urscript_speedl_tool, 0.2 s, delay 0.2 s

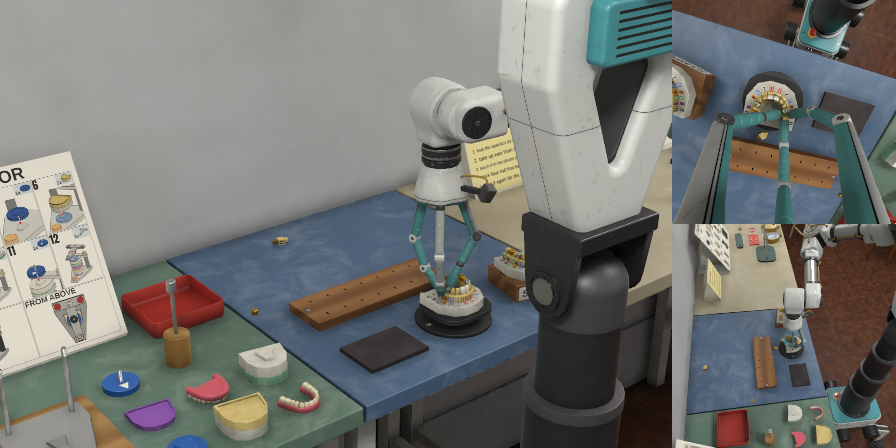R 159 801 1511, 3 100 -5, -93 1 -37, 7, tips 0 -12 199, 13 8 199, -3 2 198. Base. Camera 869, 0 42 91, 100 1 0

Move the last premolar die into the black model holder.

speedl(in_tool([-0.001, 0.000, 0.002, 0.00, 0.00, 0.00]), a=5)
rq_move(255)
set_thumb([0.000, 0.000, 0.000])
set_index([0.000, 0.000, 0.000])
set_middle([0.000, 0.000, 0.000])
set_base([0.000, 0.000, 0.00])
